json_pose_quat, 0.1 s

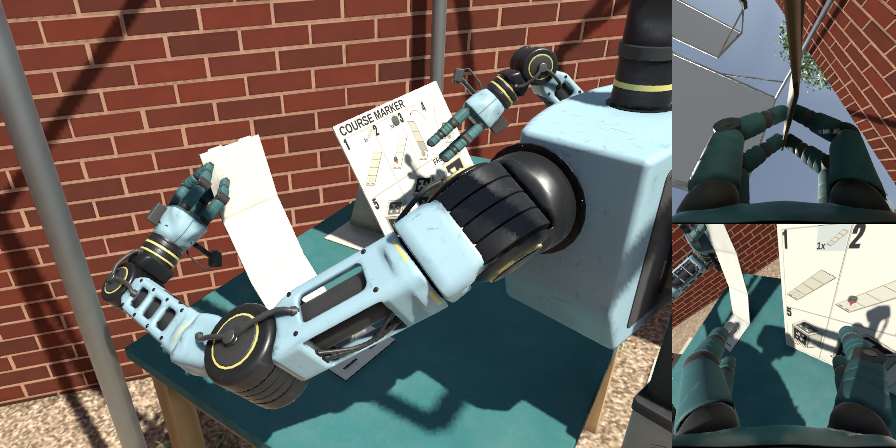R 441 -107 224, 37 68 -64, 66 -68 -33, 112, tips 19 -66 131, 19 66 131, -19 66 131, -19 -66 131. L 548 307 257, 23 -81 53, 93 3 -36, 0, tips 18 11 127, 19 -2 124, -19 -6 126, -19 6 126. Base. Camera -205 614 578, 72 -51 -47, -61 -79 -5
{"right": {"position": [0.441, -0.107, 0.224], "rotation": [0.293, -0.862, -0.277, -0.308], "gripper": 0.112, "thumb": [0.019, -0.066, 0.131], "index": [0.019, 0.066, 0.131], "middle": [-0.019, 0.066, 0.131], "ring": [-0.019, -0.066, 0.131]}, "left": {"position": [0.548, 0.307, 0.257], "rotation": [0.568, 0.200, 0.439, -0.667], "gripper": 0.000, "thumb": [0.018, 0.011, 0.127], "index": [0.019, -0.002, 0.124], "middle": [-0.019, -0.006, 0.126], "ring": [-0.019, 0.006, 0.126]}, "base": [0.000, 0.000, 0.000]}

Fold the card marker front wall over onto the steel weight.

{"right": {"rotation": [0.293, -0.861, -0.277, -0.309]}, "left": {"position": [0.549, 0.302, 0.257], "rotation": [0.566, 0.206, 0.434, -0.670], "thumb": [0.018, -0.007, 0.117], "index": [0.019, 0.023, 0.103], "middle": [-0.019, 0.023, 0.103], "ring": [-0.019, -0.023, 0.104]}}
